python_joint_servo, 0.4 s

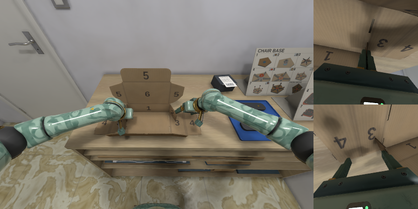R joints 60 40 -68 94 74 -68 65, 569 -157 50, 39 32 -87, -14 95 29, 90. L joints 64 38 -79 103 59 -87 94, 547 170 43, 49 1 -87, 0 100 1, 2. Torso joints 291. Base. Head 0 48. Camera 161 0 565, 67 0 -74, 0 -100 0
right.servo_j([1.050, 0.701, -1.184, 1.647, 1.291, -1.188, 1.135])
right.gripper.move(0.090)
left.servo_j([1.113, 0.667, -1.375, 1.796, 1.024, -1.521, 1.632])
left.gripper.move(0.002)
torso.move(0.291)
base.move(0.000, 0.000, 0.000)
head.move(0.001, 0.836)

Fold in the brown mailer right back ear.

right.servo_j([1.079, 0.529, -1.212, 1.578, 1.224, -1.252, 1.246])
left.servo_j([1.110, 0.652, -1.384, 1.762, 1.031, -1.510, 1.611])
left.gripper.move(0.000)
